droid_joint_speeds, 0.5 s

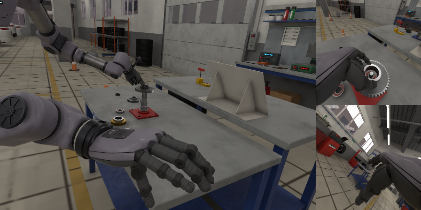R joints -8 2 120 145 36 -149, 536 -240 259, 65 -28 -70, 68 -19 71, 96, tips 15 -12 123, 26 105 124, 5 106 125, -16 106 122, -40 102 103. L joints -20 51 92 0 -58 141, 405 662 178, 60 7 -79, 21 -97 8, 32, tips 15 -13 124, 23 -76 126, 5 -45 63, -12 -43 56, -28 -40 50. Torso joints 593. Base. Camera 501 -492 484, 0 94 -34, 100 3 7

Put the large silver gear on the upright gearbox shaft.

[0.00, 0.00, 0.00, 0.00, 0.00, 0.00, 0.00, 0.000, 0.000, 0.000, 0.000, 0.000, 0.000, 0.000, 0.000, 0.000, 0.000, 0.000, 0.000, 0.000, 0.000, 0.000, 0.15, -0.24, -0.25, -0.17, 0.15, -0.12, 0.82, 0.000, 0.000, 0.000, 0.000, 0.000, 0.000, 0.000, 0.000, 0.000, 0.000, 0.000, 0.000, 0.000, 0.000, 0.000, 0.000, 0.000, 0.000, 0.000]
